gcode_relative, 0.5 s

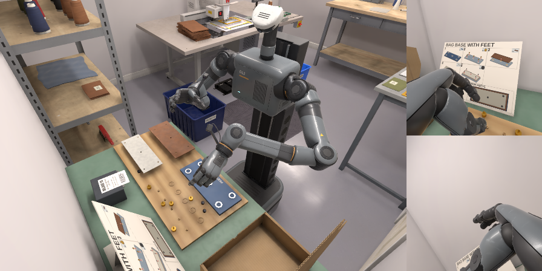R 517 -4 359, 40 92 4, 85 -39 37, 96, tips 17 -13 122, 29 106 123, 6 107 125, -18 107 121. L 654 177 185, 49 -36 -80, -78 -60 -21, 18, tips 17 -23 124, 26 -70 125, 6 -44 75, -13 -40 66. Base. Camera 997 610 884, -50 -56 -66, -74 67 -1

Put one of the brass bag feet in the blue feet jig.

T2 G91 G1 X-23.4 Y-12.7 Z-61.8 A-3.7 B14.6 C7.9 S17.7
